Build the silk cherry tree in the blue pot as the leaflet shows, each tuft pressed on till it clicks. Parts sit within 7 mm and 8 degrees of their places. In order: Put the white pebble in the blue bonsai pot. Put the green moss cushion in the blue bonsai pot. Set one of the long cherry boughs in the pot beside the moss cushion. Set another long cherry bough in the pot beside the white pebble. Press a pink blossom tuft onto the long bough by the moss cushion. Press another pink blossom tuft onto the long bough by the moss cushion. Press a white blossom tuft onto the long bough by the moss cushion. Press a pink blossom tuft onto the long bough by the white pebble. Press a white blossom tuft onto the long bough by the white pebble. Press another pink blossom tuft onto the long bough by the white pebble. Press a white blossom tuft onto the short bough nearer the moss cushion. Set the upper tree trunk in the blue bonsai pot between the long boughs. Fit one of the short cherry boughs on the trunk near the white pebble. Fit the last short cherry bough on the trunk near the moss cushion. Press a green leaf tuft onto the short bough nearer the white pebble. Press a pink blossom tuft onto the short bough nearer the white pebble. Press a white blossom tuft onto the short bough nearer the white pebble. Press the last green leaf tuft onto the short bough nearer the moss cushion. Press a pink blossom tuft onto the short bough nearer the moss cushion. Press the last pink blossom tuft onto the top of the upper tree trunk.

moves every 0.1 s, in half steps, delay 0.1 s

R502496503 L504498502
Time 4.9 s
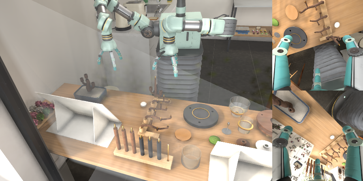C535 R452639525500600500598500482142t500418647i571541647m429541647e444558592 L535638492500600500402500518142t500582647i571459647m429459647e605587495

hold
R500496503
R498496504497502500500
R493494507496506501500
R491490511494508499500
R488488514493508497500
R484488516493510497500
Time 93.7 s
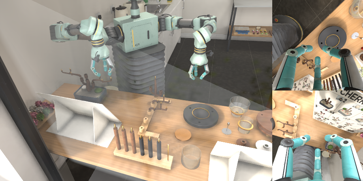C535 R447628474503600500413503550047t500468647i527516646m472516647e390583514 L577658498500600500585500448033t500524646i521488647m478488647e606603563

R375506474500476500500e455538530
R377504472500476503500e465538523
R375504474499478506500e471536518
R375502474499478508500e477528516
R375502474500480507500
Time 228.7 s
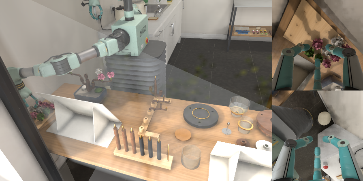C535 R414603659500600500491500600033t500476646i521512646m479512646e463555709 L321686485499600500423500563050t500534646i528484647m471483646e392619487

L502560503t500496499i495503499m504503499
L503556500500500500500t500501501i502499501m498499501
L503544500
L502524503i503498501
L504508502
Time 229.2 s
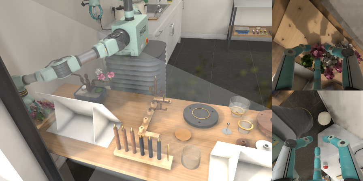C535 R414603659500600500491500600033t500476646i521512646m479512646e463555709 L320700485500600500423500563045t500531647i526485646m474485646e390625489

hold
hold
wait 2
Lt500495500i495503500m504502500
hold
Lt500494500i495503500m504502500
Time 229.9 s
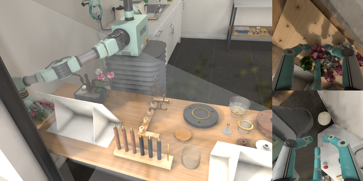C535 R414603659500600500491500600033t500476646i521512646m479512646e463555709 L320701485500600500423500563045t500531647i526485647m473485646e390626490

Lt500495500i495503500m504502500
Lt500495500i499500500m500499500
Lt500497499i496502498m504502499
Lt500495497i491505496m508505497
hold
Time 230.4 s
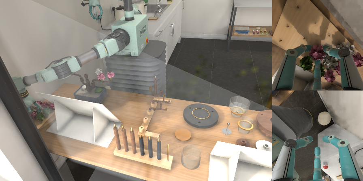C535 R414603659500600500491500600033t500476646i521512646m479512646e463555709 L320701485500600500423500563036t500525647i522487647m476486647e390626490

Li492505497
Li493504497
Lm508503497
hold
hold
L503482500t500491497i487507495m513507495
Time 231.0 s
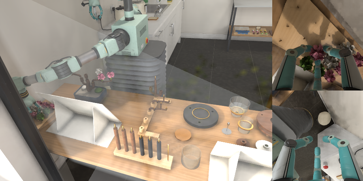C535 R414603659500600500491500600033t500476646i521512646m479512646e463555709 L320701485500600500423500563035t500525646i522488647m477487646e390626490

L504468502t500485494i480511490m520511490
L509452509t500484493i478512488m522512489
L516444518t500484493i478512488
L527430535
L538420549500500497500
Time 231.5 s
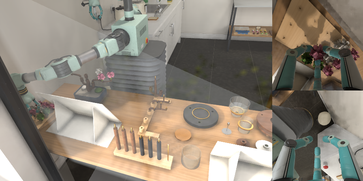C535 R414603659500600500491500600033t500476646i521512646m479512646e463555709 L321695486500600500423500563033t500524646i521488646m477487646e391623487

L549412566
L555408574
L560408580500500497500
L561410582
L562412583
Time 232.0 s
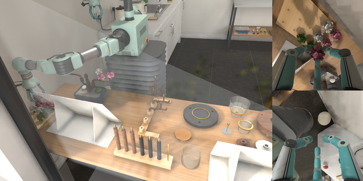C535 R414603659500600500491500600033t500476646i521512646m479512646e463555709 L331676500500600500423500563033t500524646i521488646m477487646e399614479

L563414585500500497500
L562416586499500496500
L563418588
L564420589e484462522
L567422590500500497500
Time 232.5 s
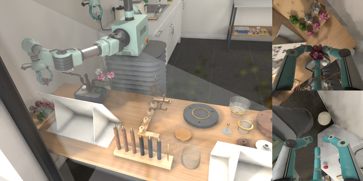C535 R414603659500600500491500600033t500476646i521512646m479512646e463555709 L345657519502600499423502563033t500524646i521488646m477487646e400607478

L570424590501500494500
L569428593
L570436595
L570446595i478511489m522512489
L564466587500500497500
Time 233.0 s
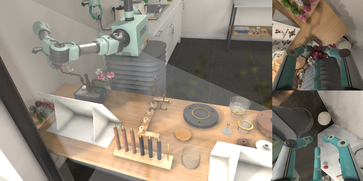C535 R414603659500600500491500600033t500476646i521512646m479512646e463555708 L359641540504600500423503563033t500524646i521488646m477487646e395599484

L555488574
L539510551
L524522530
L511524512
L505516504
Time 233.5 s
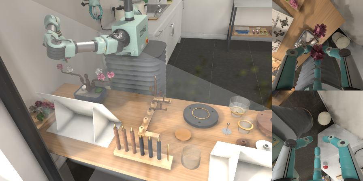C535 R414603659500600500491500600033t500476646i521512646m479512646e463555708 L370639555505600499423504563033t500524646i521488646m477487646e390598492

L503506500
hold
hold
L503498500
hold
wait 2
